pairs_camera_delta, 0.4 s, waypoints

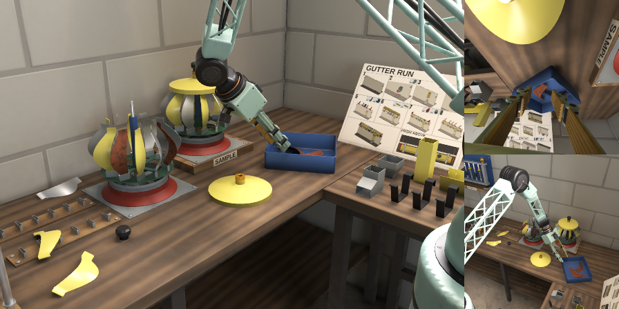R 135 -45 1385, 56 56 61, -50 -36 79, 56. Base. Camera 1371, -1 -92 -38

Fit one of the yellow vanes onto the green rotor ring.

position x=-74 y=+41 z=-97 rotation rx=-2.9 ry=+2.3 rz=+10.0 grip=+17 | base forward=+0 left=+0 turn_left=+0.0
